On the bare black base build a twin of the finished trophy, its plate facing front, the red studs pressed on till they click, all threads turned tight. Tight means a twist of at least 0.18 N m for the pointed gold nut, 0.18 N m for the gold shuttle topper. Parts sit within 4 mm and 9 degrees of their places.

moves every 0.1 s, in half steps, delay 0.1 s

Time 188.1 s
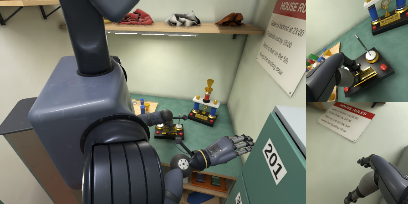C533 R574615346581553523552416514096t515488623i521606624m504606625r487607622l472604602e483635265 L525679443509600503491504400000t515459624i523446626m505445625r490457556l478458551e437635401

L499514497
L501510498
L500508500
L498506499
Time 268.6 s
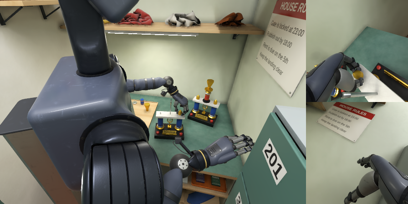C533 R573615346581553523551415514096t515488623i521606624m504606625r487607622l472604602e483635265 L542657457500600501421499561016t517469624i523437625m505438624r490459560l479460554e449605455

L503500499498594499500t499485495i499508498m501506498r500499497l500499498
L503500499498594499500t498487496i499507498m501505498l500499498
L501500498499594502500t498489497i499506499m501504499
L501500498501594503500t497491498i499505499m500503499r499499499l500499499
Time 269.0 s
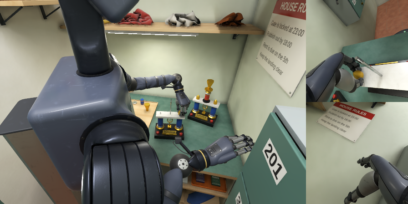C533 R573615346581553523551415514096t515488623i521606624m504606625r487607622l472604602e483635265 L542657457501600500479500598017t517470624i524437625m506438625r491459557l479459552e468603456

L501500498502594501500t497492498
L501500498500588500500t498493498i499504499m500502499r499499499
L500500500499556502500t498494498i499503499r500499499e549480493
Lt498495498r500499500
